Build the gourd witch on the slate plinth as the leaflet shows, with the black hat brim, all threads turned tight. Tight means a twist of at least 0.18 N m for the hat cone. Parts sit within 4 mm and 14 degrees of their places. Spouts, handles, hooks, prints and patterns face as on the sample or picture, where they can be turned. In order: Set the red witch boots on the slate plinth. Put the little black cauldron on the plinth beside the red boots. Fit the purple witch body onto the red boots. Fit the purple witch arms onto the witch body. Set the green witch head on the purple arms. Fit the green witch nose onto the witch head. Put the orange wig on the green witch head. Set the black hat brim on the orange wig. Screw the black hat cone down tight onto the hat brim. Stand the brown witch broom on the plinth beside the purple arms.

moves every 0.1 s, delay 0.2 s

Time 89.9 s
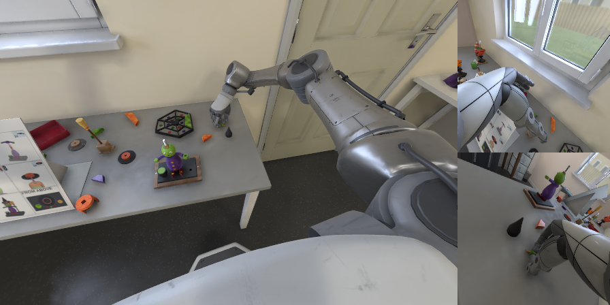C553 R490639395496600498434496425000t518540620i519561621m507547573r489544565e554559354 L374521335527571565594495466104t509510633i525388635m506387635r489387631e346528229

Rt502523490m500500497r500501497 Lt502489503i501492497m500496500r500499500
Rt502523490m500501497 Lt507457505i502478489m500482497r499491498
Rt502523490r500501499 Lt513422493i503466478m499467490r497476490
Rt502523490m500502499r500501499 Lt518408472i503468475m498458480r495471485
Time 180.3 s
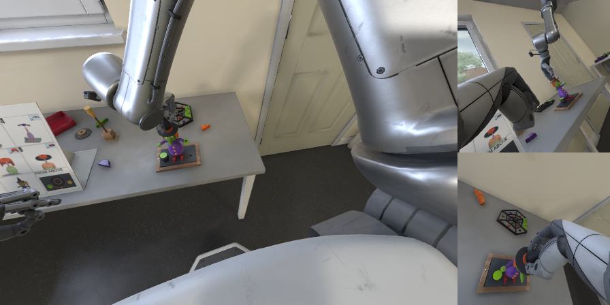C553 R448594350500600500519500598032t514525634i526571635m507576636r489546562e506481315 L388604288545562564470578445000t523452587i519448634m507453580r489456571e352525195

R501499499500470500500r500499506
R501499499500455500500
R502500497499445501500t500501500i500499500
R503500497499441501500r500500501e565522546
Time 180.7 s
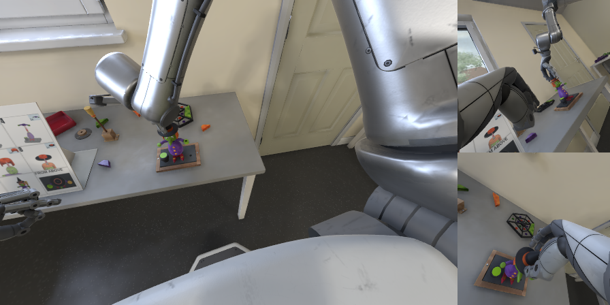C553 R448594350501600500490500600044t514520634i526581636m507580636r489543570e511480318 L388604288545562564470578445000t523452587i519448634m507453580r489456571e352525195

R503499498499441501500
R502499499499441502500
R502499498499441502500
R502498498499441502500
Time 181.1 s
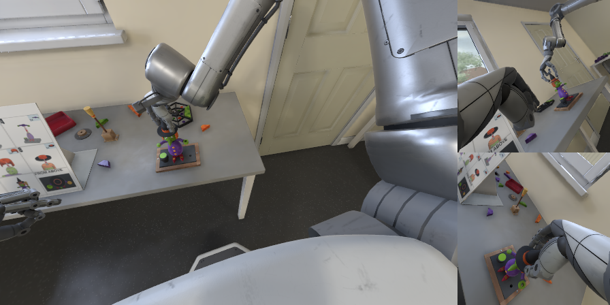C553 R447595349501600500415501553043t514521634i526580636m507580636r489543571e538488334 L388604288545562564470578445000t523452587i519448634m507453580r489456571e352525194

R502498499499441501500e490507503
R502498500499441501500
R503499500499441500500e478526512
R503499500499441501500e481540520
